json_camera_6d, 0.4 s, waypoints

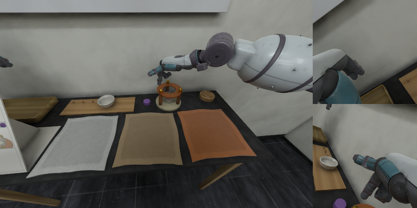R 31 -101 507, -32 62 72, -75 -63 20, 0, tips 81 107 104, 23 74 157, 8 54 93. L -597 -117 361, 0 74 67, 9 67 -74, 119, tips 21 13 152, 30 -130 154, 6 -130 154. Base. Head -5 42. Camera 414, 0 -74 -67
{"right": {"position": [0.031, -0.101, 0.507], "rotation": [-0.575, 0.475, -0.666, -0.752, -0.627, 0.203], "gripper": 0.000, "thumb": [0.081, 0.107, 0.104], "index": [0.023, 0.074, 0.157], "middle": [0.008, 0.054, 0.093]}, "left": {"position": [-0.597, -0.117, 0.361], "rotation": [0.996, -0.059, 0.065, 0.087, 0.667, -0.740], "gripper": 0.119, "thumb": [0.021, 0.013, 0.152], "index": [0.030, -0.130, 0.154], "middle": [0.006, -0.130, 0.154]}, "base": [0.000, 0.000, 0.000], "head": [-0.087, 0.733]}

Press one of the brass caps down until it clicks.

{"right": {"position": [0.031, -0.098, 0.510], "rotation": [-0.576, 0.475, -0.665, -0.752, -0.627, 0.203], "gripper": 0.000, "thumb": [0.036, 0.051, 0.097], "index": [0.020, 0.071, 0.156], "middle": [0.008, 0.054, 0.093]}, "left": {"position": [-0.597, -0.117, 0.361], "rotation": [0.996, -0.059, 0.065, 0.087, 0.667, -0.740], "gripper": 0.119, "thumb": [0.021, 0.013, 0.152], "index": [0.030, -0.130, 0.154], "middle": [0.006, -0.130, 0.154]}, "base": [0.000, 0.000, 0.000], "head": [-0.087, 0.733]}
